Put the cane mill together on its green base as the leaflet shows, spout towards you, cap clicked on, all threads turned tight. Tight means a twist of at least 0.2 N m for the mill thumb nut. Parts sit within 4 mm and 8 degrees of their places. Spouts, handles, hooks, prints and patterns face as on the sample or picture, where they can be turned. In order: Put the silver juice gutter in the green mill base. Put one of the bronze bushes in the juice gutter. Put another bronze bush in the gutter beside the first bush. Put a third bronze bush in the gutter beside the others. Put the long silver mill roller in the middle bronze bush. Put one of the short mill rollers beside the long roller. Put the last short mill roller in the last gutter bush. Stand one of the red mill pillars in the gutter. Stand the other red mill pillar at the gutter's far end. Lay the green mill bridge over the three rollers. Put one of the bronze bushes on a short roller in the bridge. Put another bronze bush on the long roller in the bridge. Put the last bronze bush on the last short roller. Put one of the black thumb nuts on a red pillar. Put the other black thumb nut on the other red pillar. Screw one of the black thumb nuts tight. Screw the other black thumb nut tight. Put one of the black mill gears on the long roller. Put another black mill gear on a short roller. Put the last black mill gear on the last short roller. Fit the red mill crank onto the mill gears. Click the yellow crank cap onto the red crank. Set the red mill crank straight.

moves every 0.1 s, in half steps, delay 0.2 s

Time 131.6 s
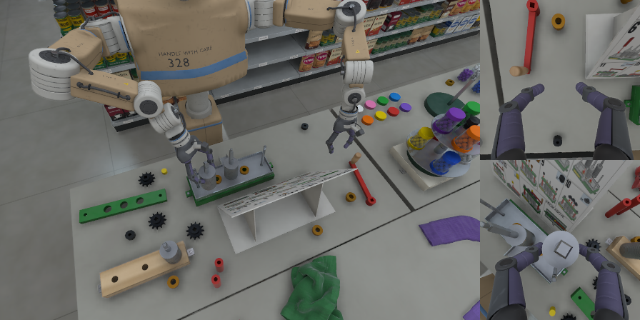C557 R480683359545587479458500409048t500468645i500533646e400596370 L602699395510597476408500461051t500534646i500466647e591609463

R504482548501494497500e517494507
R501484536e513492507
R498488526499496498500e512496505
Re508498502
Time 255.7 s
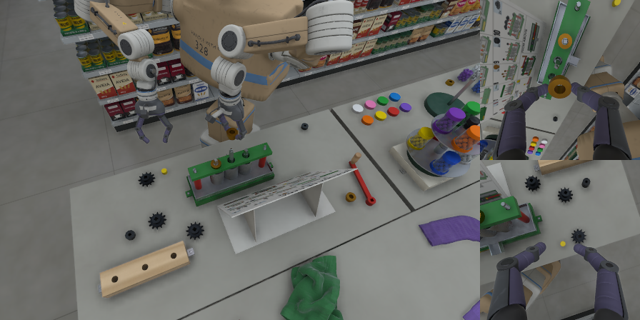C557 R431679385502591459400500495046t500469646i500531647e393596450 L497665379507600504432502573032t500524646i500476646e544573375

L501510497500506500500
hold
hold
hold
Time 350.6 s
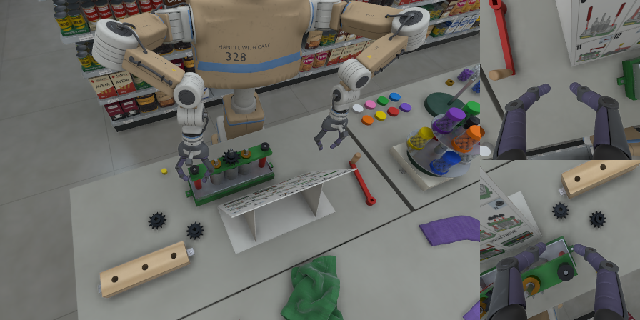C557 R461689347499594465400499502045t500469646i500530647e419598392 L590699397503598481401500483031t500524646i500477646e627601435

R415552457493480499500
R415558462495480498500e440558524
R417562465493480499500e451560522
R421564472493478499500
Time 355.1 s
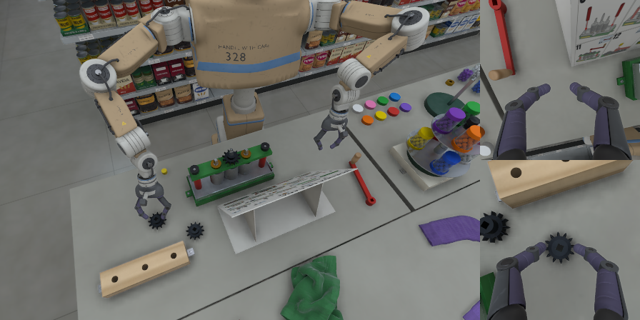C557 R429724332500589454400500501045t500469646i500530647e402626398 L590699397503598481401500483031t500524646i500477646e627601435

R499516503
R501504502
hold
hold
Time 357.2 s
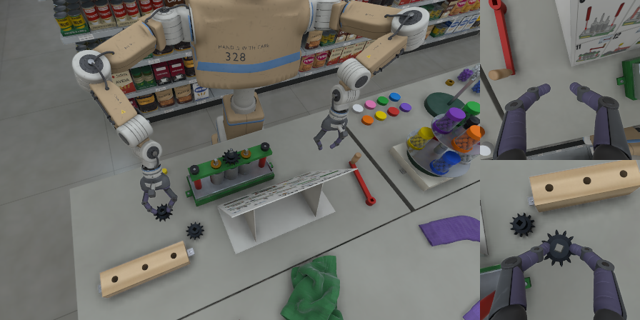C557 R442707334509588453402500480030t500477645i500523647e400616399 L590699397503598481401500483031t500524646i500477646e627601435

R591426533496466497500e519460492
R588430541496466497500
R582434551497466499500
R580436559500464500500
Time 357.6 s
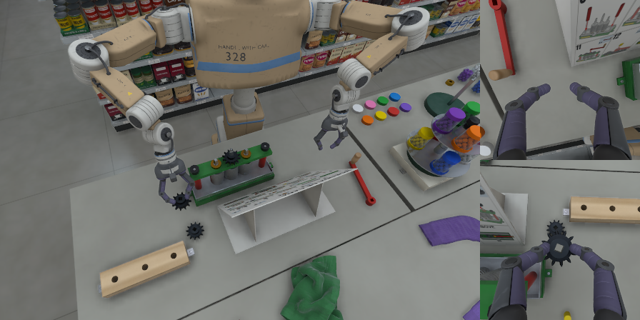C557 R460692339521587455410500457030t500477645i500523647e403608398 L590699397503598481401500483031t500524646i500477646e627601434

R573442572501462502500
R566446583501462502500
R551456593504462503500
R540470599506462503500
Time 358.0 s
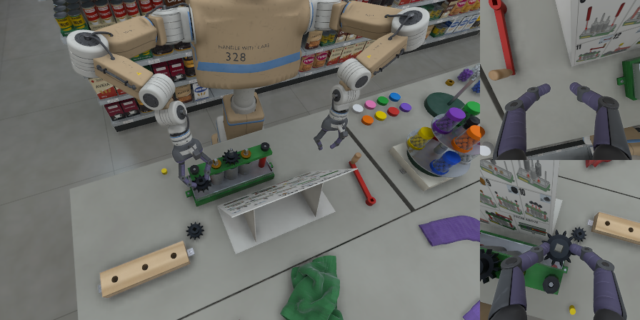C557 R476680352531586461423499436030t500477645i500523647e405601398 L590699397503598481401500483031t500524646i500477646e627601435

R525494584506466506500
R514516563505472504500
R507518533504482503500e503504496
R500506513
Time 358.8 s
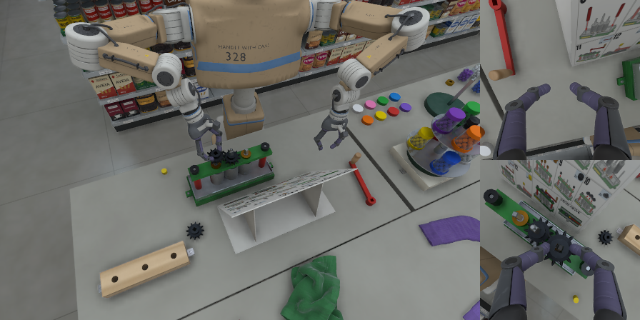C557 R483679372538589475446499416030t500477645i500523647e406598398 L590699397503598481401500483031t500524646i500477646e627601434

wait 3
R498504501
R499508498498502501500
R499506498
hold
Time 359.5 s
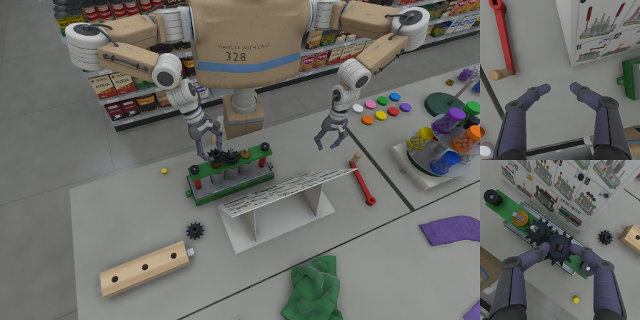C557 R483680372538589475446499416030t500477645i500523647e406599398 L590699397503598481401500483031t500524646i500477646e627601434

hold
hold
R499498503
R499500503501502502500
R499504503
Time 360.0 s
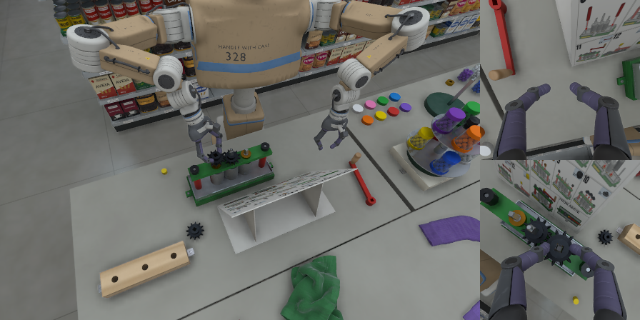C557 R483681371537589474445498416030t500477645i500523647e406600397 L590699397503598481401500483031t500524646i500477646e627601434

R499504503500500500500
R499508503
R499510503
R499508503
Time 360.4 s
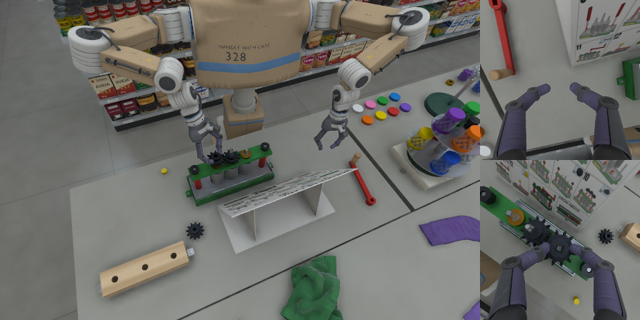C557 R483682371537589474445498417030t500477645i500523647e407601397 L590699397503598481401500483031t500524646i500477646e627601434

hold
hold
hold
hold
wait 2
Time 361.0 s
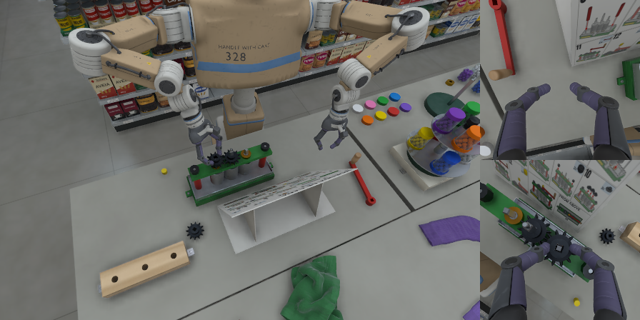C557 R483684371537589474445498417030t500477645i500523647e407602397 L590699397503598481401500483031t500524646i500477646e627601434

R499506503
R500516504
R500518504
R499512503499498498500
hold
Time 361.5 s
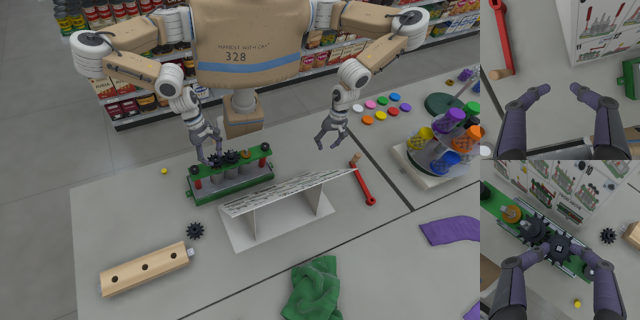C557 R483687371537589474445498417030t500477645i500523647e407603396 L590699397503598481401500483031t500524646i500477646e627601434

hold
hold
hold
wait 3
R499498503
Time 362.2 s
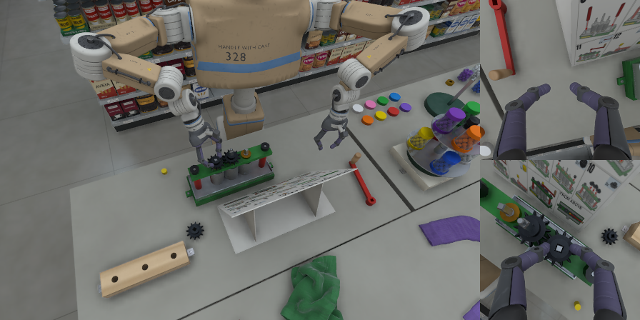C557 R483688371538589474445499416030t500477645i500523647e406604396 L590699397503598481401500483031t500524646i500477646e627601434

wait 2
R501500502t500516494i500474489
Rt500508498i500486495
Rt500498500i500500499
Rt500494501i500505500
Rt500494501i500506500
Rt500495501i500506501
Rt500496501
Rt500497500i500501500
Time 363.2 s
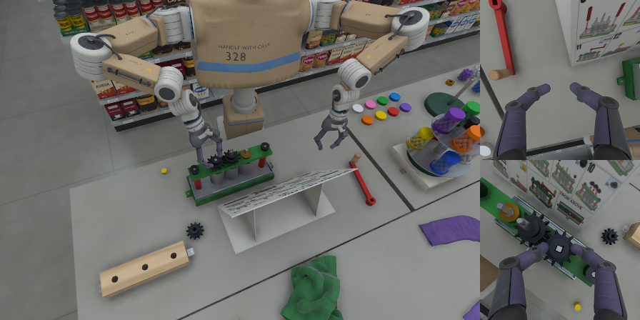C557 R483688371538589474445499416039t500472646i500527646e406605396 L590699397503598481401500483031t500524646i500477646e627601434

hold
Rt500501500
Rt500502500
hold
Rt500503499i500495499
R499480498502502504500i500496499
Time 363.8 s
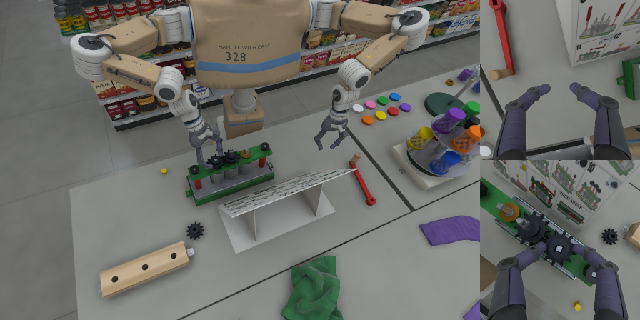C557 R483688371538589474445499416043t500470646i500529646e406605396 L590699397503598481401500483031t500524646i500477646e627601434

R501452490504506507500t500501500i500499500
R500448463508510511500t500498501i500504501
R497468428515516519500t500497501
R488498404518520520500t500498500
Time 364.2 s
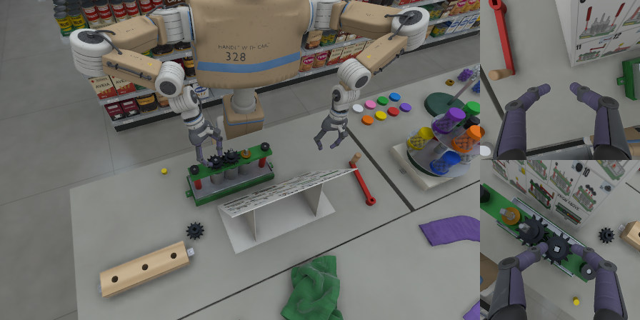C557 R483681368533591475443499418039t500471646i500527646e410599396 L590699397503598481401500483031t500524646i500477646e627601434

R479524395514524517500i500502500e575504470
R466546400508526511500e563524473
R457562409504526507500e547538477
R455570422501526502500
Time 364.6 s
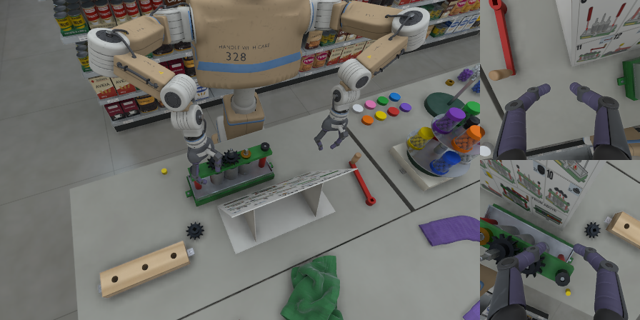C557 R478687345518597482429500430045t500469646i500530647e423599390 L591699396503598481401500483031t500524646i500477646e627601434

R455578426498526501500
R456584433496526500500
R458592436496526500500
R467590447497524499500
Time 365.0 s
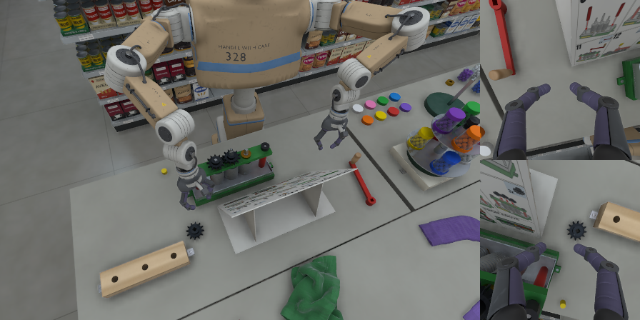C557 R469704330514597480417500444045t500469646i500531647e430610387 L590699397503598481401500483031t500524646i500477646e627601435

R476584461498520501500
R488562477499514503500
R495532491
hold
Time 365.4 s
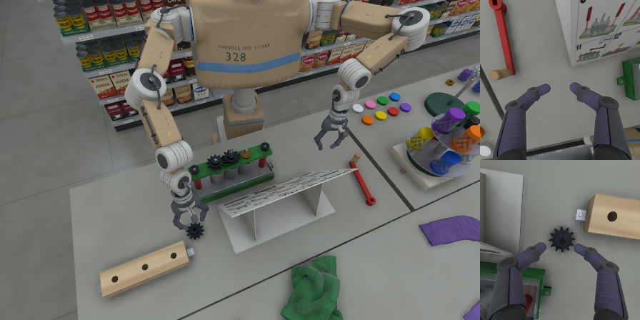C557 R465719322511597479411500454045t500469646i500531647e440625386 L590699397503598481401500483031t500524646i500477646e627601435

hold
hold
hold
hold
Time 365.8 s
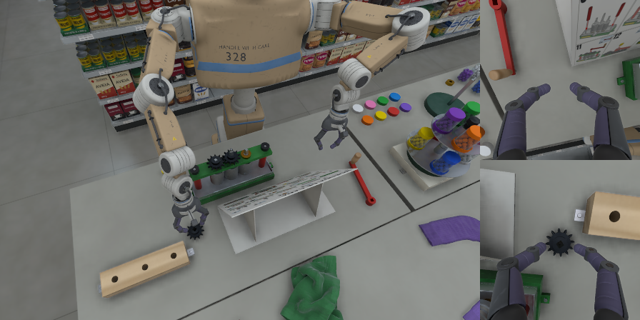C557 R465719322511597478411500455045t500469646i500531647e441626386 L590699397503598481401500483031t500524646i500477646e627601435

R497496506
hold
R497496506
hold
hold
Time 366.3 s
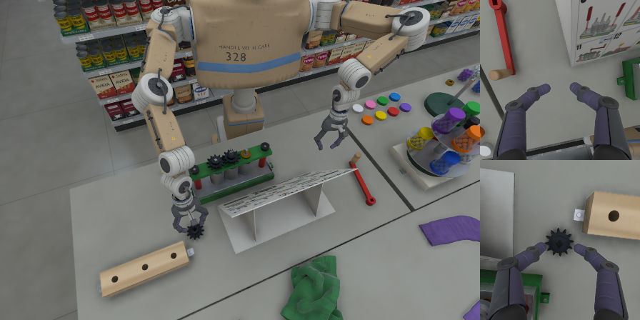C557 R465719322511597478411500455045t500469646i500531647e441626386 L590699397503598481401500483031t500524646i500477646e627601435

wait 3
R501518506499502498500
R501538506
R499546507
R500536504500500500500
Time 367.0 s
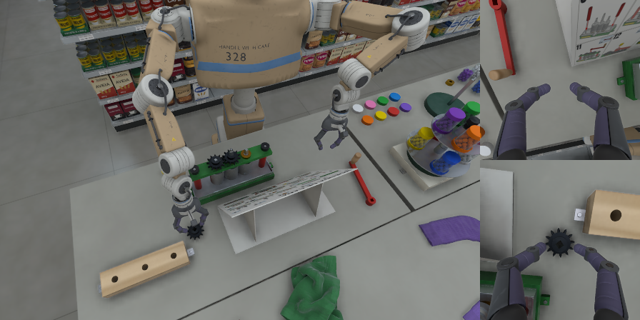C557 R465724322511597478410500455045t500469646i500531647e442629386 L590699397503598481401500483031t500524646i500477646e627601435

R500520504
hold
hold
hold
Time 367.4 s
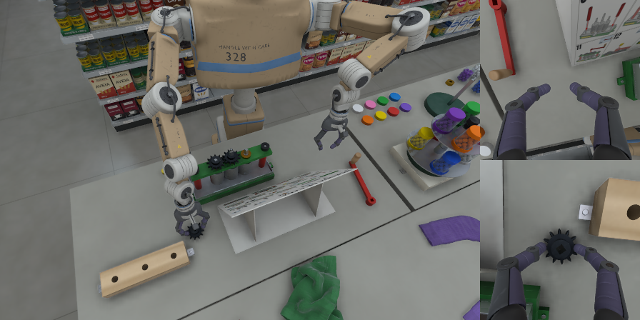C557 R465728322511597478411500455045t500469646i500530646e446634387 L591699397503598481401500483031t500524646i500477646e627601435

hold
hold
R497496506
R498496508
R498496508
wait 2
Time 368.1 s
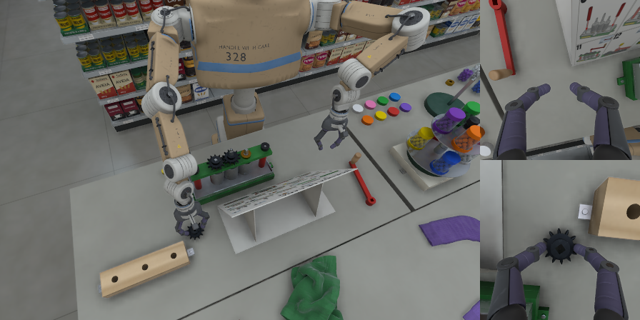C557 R465729322511597478411500455045t500469646i500530646e445634387 L591699397503598481401500483031t500524646i500477646e627601435

hold
Rt500512500i500488500
R498496505
Rt500511500i500488500
Rt500504498i500493497
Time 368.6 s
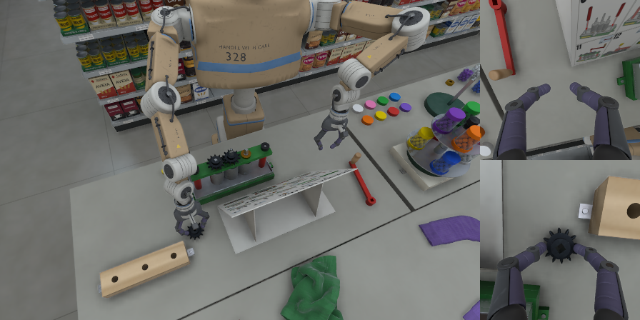C557 R465728322511597478410500455034t500475646i500526647e445634387 L591699397503598481401500483031t500524646i500477646e627601435

Rt500510495i500484493
Rt500516493i500475489
Rt500517493i500474489
Rt500518493i500473489
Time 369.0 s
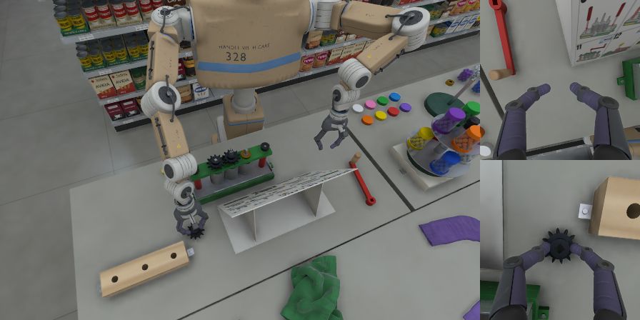C557 R465729322511597478411500455030t500477646i500524647e445634387 L591699397503598481401500483031t500524646i500477646e627601435

hold
Ri500472488
Rt500519493
R498478505t500519492i500471487
R498448508
R497414511500504500500
R496390518500506500500
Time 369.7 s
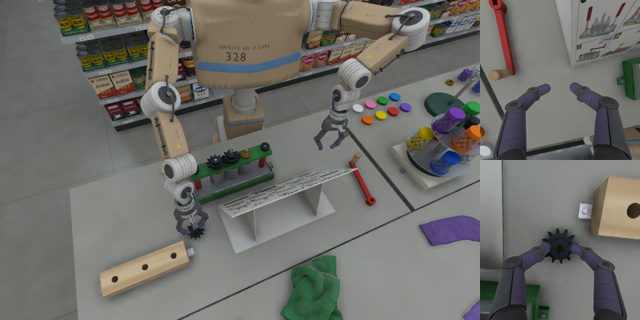C557 R465726323511597478410500455030t500478646i500524647e442630386 L591699397503598481401500483031t500524646i500477646e627601435

R504384532500510500500
R516386546502514499500
R533404560502516499500
R554420569502516499500
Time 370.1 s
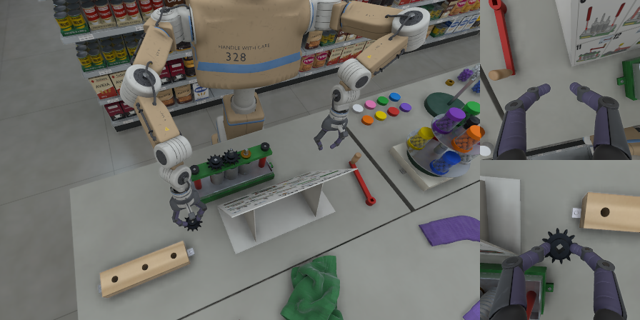C557 R465706327509597477408500460030t500478646i500524647e431613386 L590699397503598481401500483031t500524646i500477646e627601435

R572432573501516502500
R583442573503514501500
R588450573503514501500
R590454574503514501500e565464503
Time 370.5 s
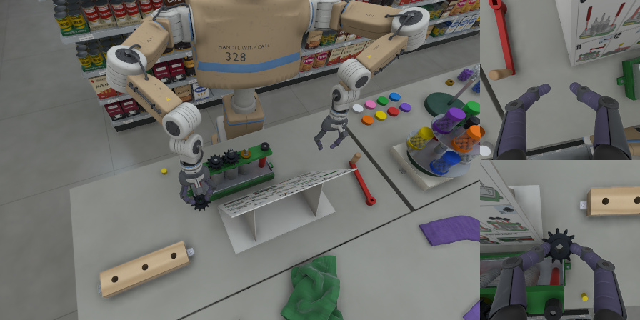C557 R476690339507597476404499471030t500478646i500524647e432604387 L590699397503598481401500483031t500524646i500477646e627601435

R589456572502514499500e580454509
R590458574502514499500e586450515
R587464576502512499500e588452523
R584466579500512500500e587460526
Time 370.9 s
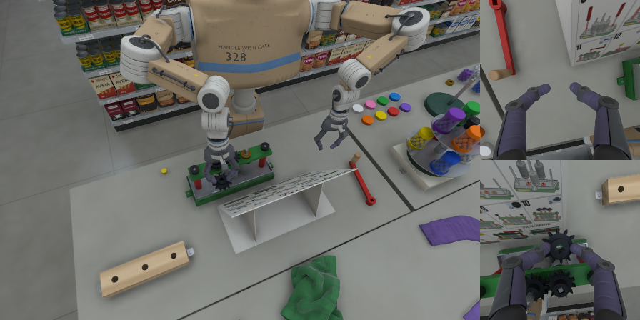C557 R494682353504597477402500480030t500478645i500524647e446595389 L591699397503598481401500483031t500524646i500477646e627601434

R574474585500512500500e581464531
R563480598500514500500e572470531
R531496595500514500500e547480524
R495510583500514500500e519484515
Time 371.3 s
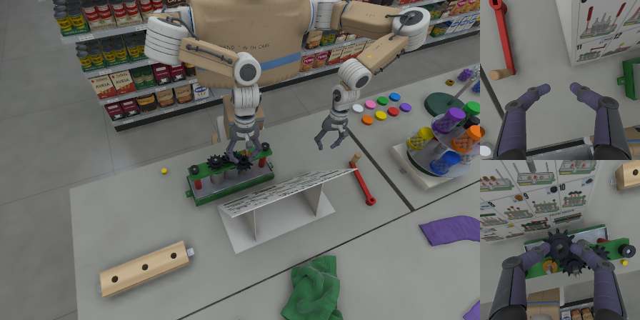C557 R511676370502597476401499489030t500478645i500524647e462587395 L591699397503598481401500483031t500524646i500477646e627601434

R474516553499510498500e503492505
R479510528500506500500
hold
hold
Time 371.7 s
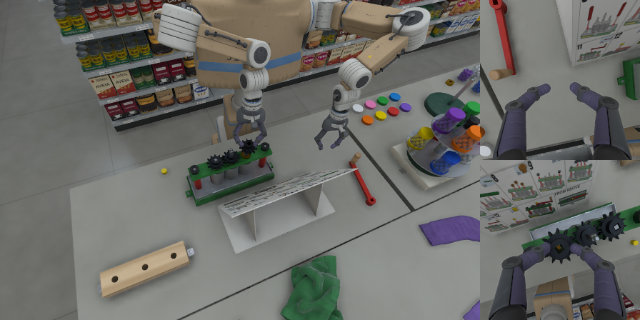C557 R511679384500597475400499497030t500478645i500524647e464584397 L590699397503598481401500483031t500524646i500477646e626601434

hold
R496496502
hold
hold
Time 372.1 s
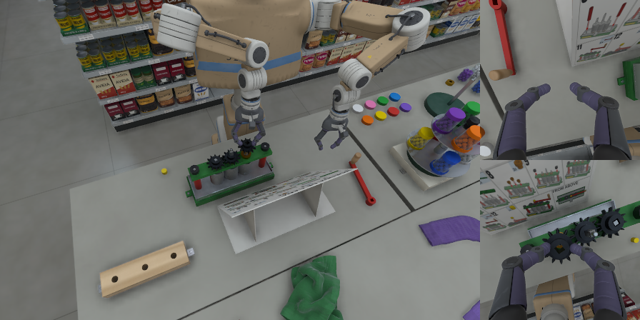C557 R511679384499597476400499497030t500478645i500524647e465584397 L591699397503598481401499483031t500524646i500477646e627601434

hold
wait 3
R497498499
hold
hold
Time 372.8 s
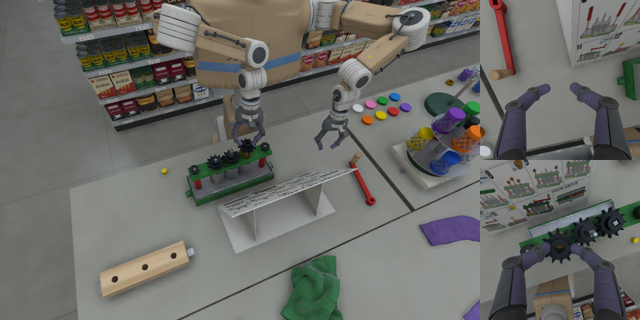C557 R511679384500597476400499497030t500478645i500524647e464585397 L591699397503598481401500483031t500524646i500477646e627601434

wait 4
R496498502500502500500
R496500502498504501500
R496504500498506501500
R496504500
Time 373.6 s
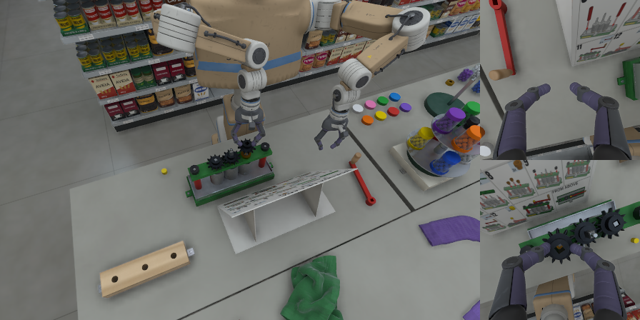C557 R511679384499597476400499498030t500478645i500524647e465585397 L591699397503598481401500483031t500524646i500477646e627601434

R496502502
R497498504499502498500
hold
R496496502500500500500
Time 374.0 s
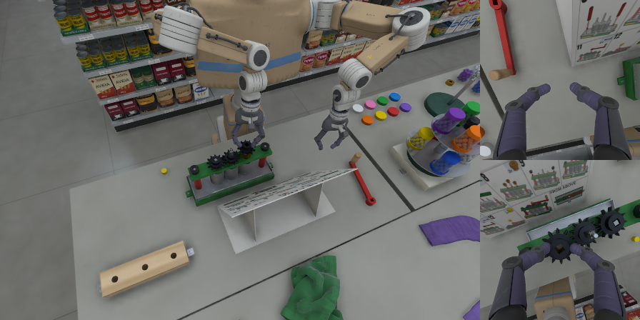C557 R511680384498597475400498501030t500478645i500524647e465586397 L591699397503598481401500483031t500524646i500477646e627601434

hold
hold
R497498504
R497500504
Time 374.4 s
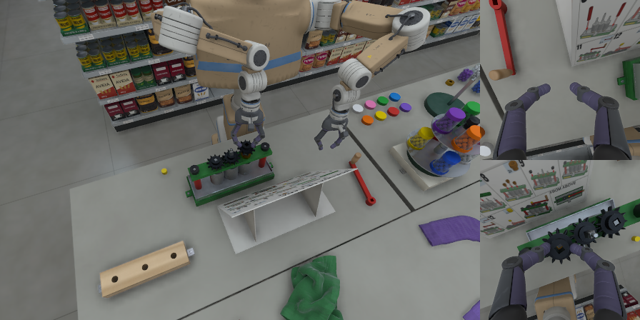C557 R511680384498597475400498501030t500478645i500524647e465586397 L591699397503598481401500483031t500524646i500477646e627601434

R497504504
R498506501
R498508501
R496510502
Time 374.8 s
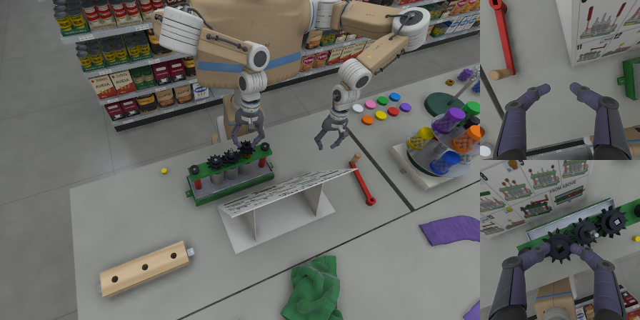C557 R511681384498597475400498501030t500478645i500524647e466587397 L591699397503598481401500483031t500524646i500477646e627601434

R496506502
hold
hold
R497496504
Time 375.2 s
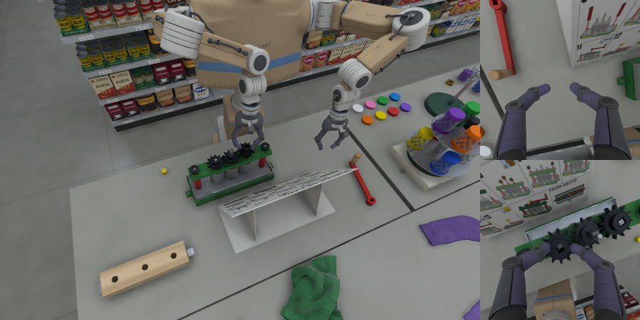C557 R511684383498597475400498501030t500478645i500524647e466588396 L591699397503598481401500483031t500524646i500477646e627601434

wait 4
R496506502
R496516502
R497518504
R499512503497502499500
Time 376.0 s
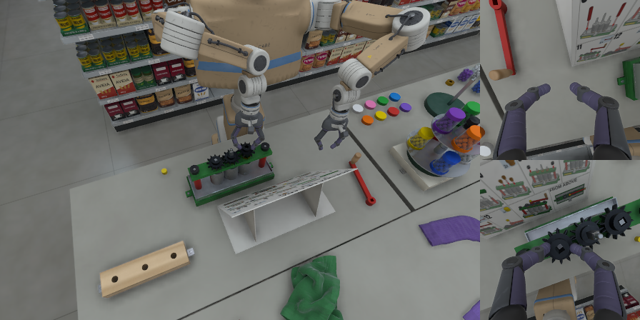C557 R511685384498597475400498501030t500478645i500524647e467589396 L591699397503598481401500483031t500524646i500477646e627601434

R496504502
R496500502
hold
hold
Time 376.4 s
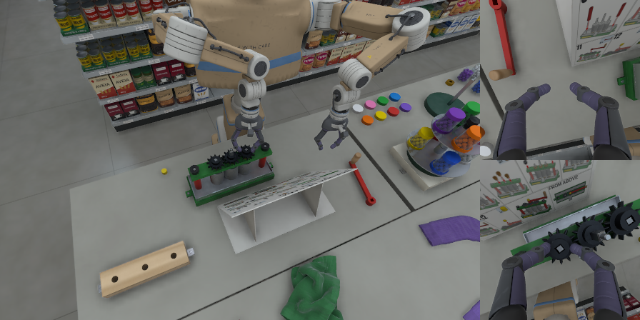C557 R511687384498597474400499502030t500478645i500524647e467591395 L591699397503598481401500483031t500524646i500477646e627601434

Rt500517494i500473489
Rt500508497i500485495
Rt500497500i500499499
Rt500494501i500504500
Rt500493501i500505500
Ri500505500
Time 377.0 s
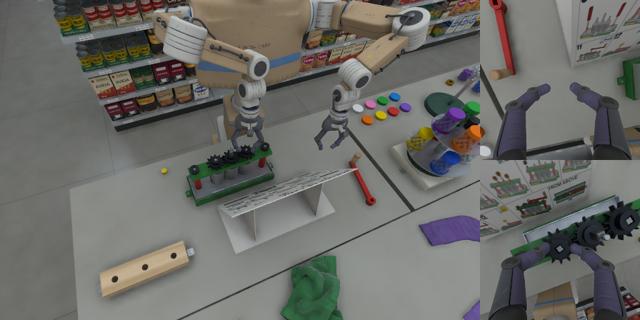C557 R511688384498597474400499502033t500475646i500524646e467591395 L591699397503598481401500483031t500524646i500477646e627601434

Rt500498500
Ri500501500
hold
Rt500501500
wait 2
R496466502500494500500 L498498501500490500500
R495434498500488500500 L500498500502478499500
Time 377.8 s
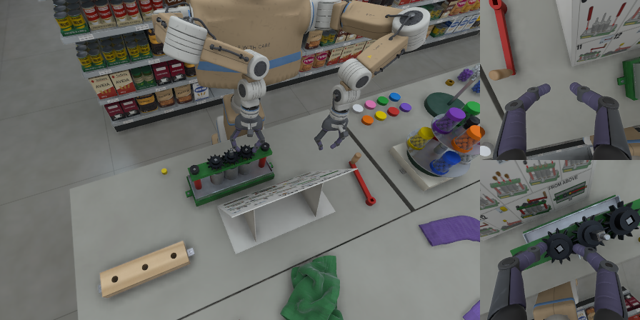C557 R511688384498597474400499502042t500471646i500529646e467591395 L591699397503598481401500483031t500524646i500477646e627601434

R485420493500476500500 L502500499503468501500
R474422487500466500500 L505502497503462501500
R463422479499460498500 L510504497503460501500
R453426473499460498500 L511504496502460499500
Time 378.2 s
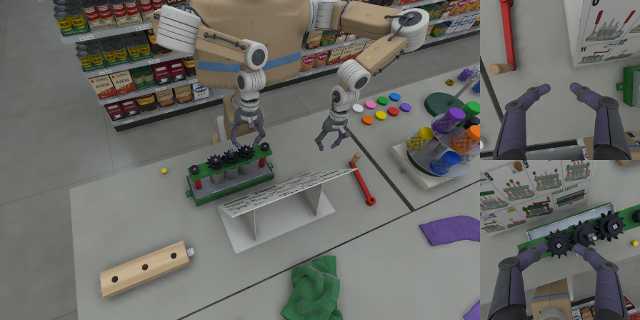C557 R509676382501597474401499490041t500471646i500529646e459581397 L592699396505598483406499467031t500524646i500477646e625601433

R447428470499460498500 L513504495500460500500
R447434470500462500500 L515504494500460500500
R457454476500464500500 L516506496501460502500
R468476483500470500500 L518506495503460501500
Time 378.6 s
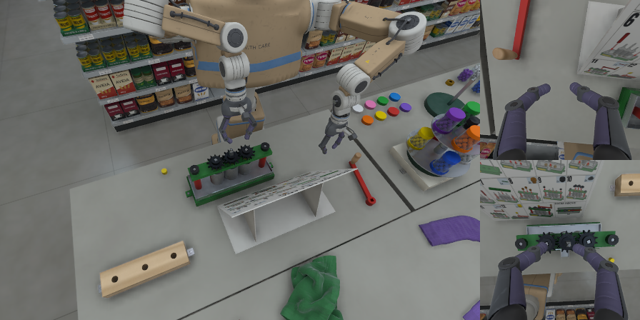C557 R500661376510596475407500462041t500471646i500529646e440574400 L595701395509599486419500442031t500524646i500477646e624603432

R483492493500482500500 L519508494503460501500
R495496498 L519508492501460502500
L518508495501462502500
L520506496501462502500
